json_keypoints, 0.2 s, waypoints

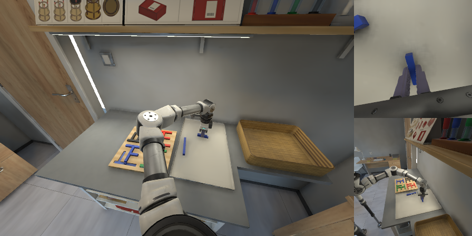R 821 -139 25, 0 0 -100, 97 -25 0, 13. Base. Head 3 38. Camera 256 4 601, 79 4 -62, 5 -100 0
{"arm": {"points": [820.6, -139.1, 145.1, 805.0, -135.4, 25.1, 836.8, -143.6, 25.2]}, "base": [0.0, 0.0, 0.000], "head": [0.052, 0.664]}

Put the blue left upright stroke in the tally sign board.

{"arm": {"points": [820.5, -138.2, 156.1, 811.2, -136.0, 36.1, 830.5, -141.0, 36.2]}, "base": [0.1, 0.0, 0.000]}
